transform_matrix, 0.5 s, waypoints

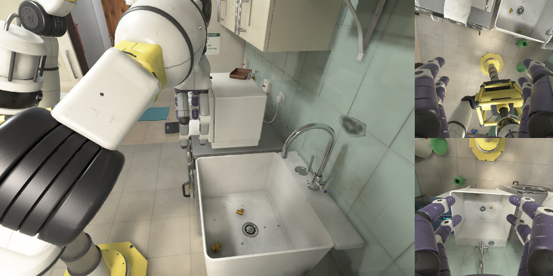R 574 -283 699, -5 4 -100, 31 95 2, 143, tips 29 -89 235, 29 80 235, -29 80 235, -29 -80 235. L 565 92 881, 0 0 -100, -16 -99 0, 202, tips 29 117 235, 29 -117 235, -29 -117 234, -29 117 235. Camera 335 -835 1059, 40 72 -57, 87 -49 0
right matrix: -0.948 0.315 -0.051 0.574 0.313 0.949 0.035 -0.283 0.059 0.018 -0.998 0.699; gripper: 0.143; thumb: 0.029 -0.089 0.235; index: 0.029 0.080 0.235; middle: -0.029 0.080 0.235; ring: -0.029 -0.080 0.235
left matrix: 0.987 -0.161 0.001 0.565 -0.161 -0.987 0.000 0.092 0.001 0.000 -1.000 0.881; gripper: 0.202; thumb: 0.029 0.117 0.235; index: 0.029 -0.117 0.235; middle: -0.029 -0.117 0.234; ring: -0.029 0.117 0.235

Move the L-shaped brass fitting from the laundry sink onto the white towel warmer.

right matrix: -0.902 0.425 -0.076 0.624 0.420 0.904 0.076 -0.269 0.101 0.037 -0.994 0.578; gripper: 0.104; thumb: 0.029 -0.070 0.235; index: 0.029 0.057 0.235; middle: -0.029 0.057 0.235; ring: -0.029 -0.057 0.235
left matrix: 0.987 -0.161 0.000 0.564 -0.161 -0.987 -0.001 0.093 0.001 0.001 -1.000 0.881
